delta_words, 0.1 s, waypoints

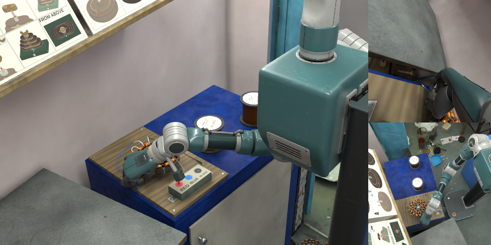R -198 967 1102, -20 92 34, -94 -8 -35, 0, tips 17 39 106, 19 53 107, 6 44 69, -10 40 61, -21 40 55. Base. Camera 969, -3 56 83, 100 5 0

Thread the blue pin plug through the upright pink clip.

R left 10 up 36 away 10 tipaway 0t500502499i500499500m500500500r500500499l500500500 B500500500
